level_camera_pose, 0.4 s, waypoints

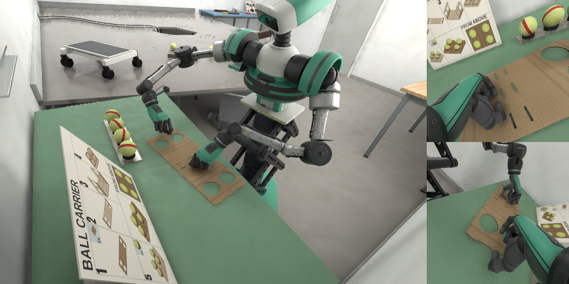R -170 597 830, 7 99 -8, 68 -11 -72, 26, tips 16 18 106, 16 75 108, 6 44 74, -10 40 66, -21 39 60. L 1 619 655, -19 96 18, 72 1 70, 7, tips 19 -31 101, 19 -62 103, 7 -44 68, -9 -40 61, -21 -40 55. Base. Camera 613, 6 60 80, 99 -10 0
R458649458507599492568489428026t500500500i500500500m500500500r500500500l500500500 L500655414481596518572501570007t500500500i500500500m500500500r500500500l500500500 B500500500

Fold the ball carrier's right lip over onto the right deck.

R456651457508599492568489428026 L500659413482597518572500570015t499505505i498493504m500500498r499498499l500500499
